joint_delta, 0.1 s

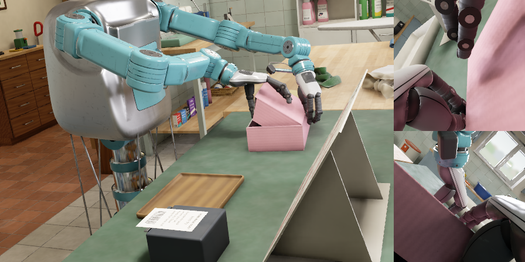R joints 77 25 -95 110 10 -80 91, 535 -40 114, 37 3 -93, 92 8 37, 96, tips 16 -9 124, 21 105 124, 4 106 125. L joints 74 3 -67 38 77 -52 -28, 637 13 59, 0 0 -100, -60 80 0, 0, tips 13 -42 124, 21 -51 126, 4 -50 125. Torso joints 349. Base. Camera 933 -1423 501, -40 87 -29, 92 38 -13

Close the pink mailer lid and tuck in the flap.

R497500499504496496503492t499501500i500491501m501488500 L499501498505498501505500t503498500i500503499m500501499 B500500500
